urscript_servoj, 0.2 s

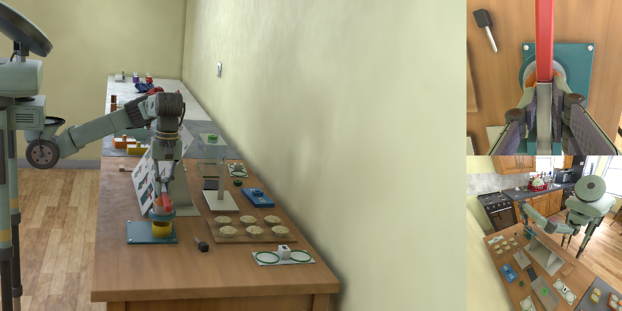R joints 8 116 82 78 65 103 4, 566 -426 154, 0 0 -100, -100 8 0, 16. Torso joints 604. Base. Camera 305 -1812 669, 30 91 -27, 95 -29 9
servoj([0.1373, 2.0312, 1.4248, 1.3626, 1.1386, 1.7935, 0.0650])
rq_move(221)
set_torso([0.604])
set_base([0.000, 0.000, 0.0000])

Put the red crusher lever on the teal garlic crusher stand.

rq_move(188)
set_base([0.000, 0.000, 0.0001])
